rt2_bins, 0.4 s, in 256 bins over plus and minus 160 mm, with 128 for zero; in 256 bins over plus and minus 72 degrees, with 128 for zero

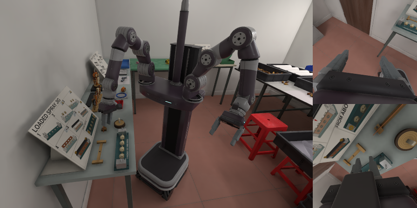R 480 -131 118, 26 1 -97, -95 -15 -26, 26. L 261 434 182, 73 -13 -67, -29 -95 -13, 94. Base. Camera 867 476 650, -71 -49 -51, -59 81 4

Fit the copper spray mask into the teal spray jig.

0 97 55 134 134 143 63 185 128 128 128 128 128 128 0 128 128 128
